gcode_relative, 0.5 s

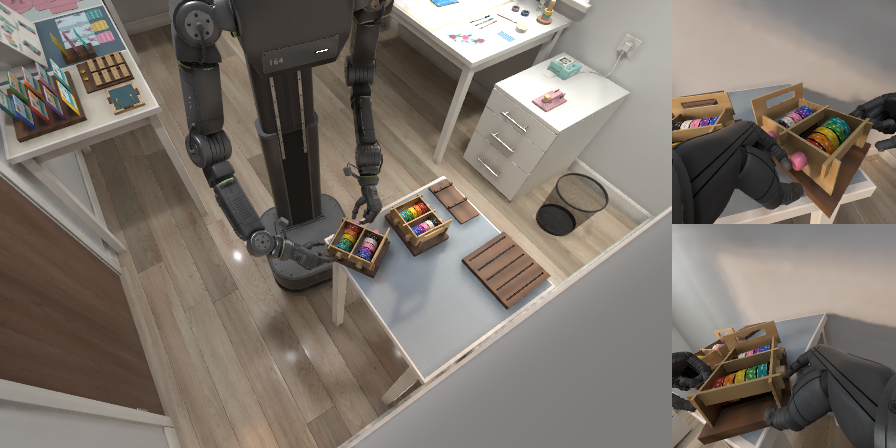R 423 -60 42, -25 82 -51, 96 29 0, 29, tips 13 16 105, 10 78 105, 5 36 63, -8 34 56, -17 33 50. L 372 71 43, 17 -54 -82, -95 -31 0, 11, tips 13 -16 104, 15 -44 101, 5 -37 62, -8 -34 56, -18 -33 50. Base. Camera 903 -245 986, -49 22 -84, 39 92 1

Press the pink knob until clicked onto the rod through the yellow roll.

T1 G91 G1 X10.3 Y-9.2 Z1.7 A-0.7 B-0.5 C-3.4 S6.6
T1 M100 (index) -0.4 -9.5 -5.4
T2 G91 G1 X-5.9 Y6.9 Z-2.0 A0.8 B0.8 C0.2 S31.6
T2 M100 (thumb) -0.1 -3.5 0.0
T2 M100 (index) -1.6 -14.6 -3.6
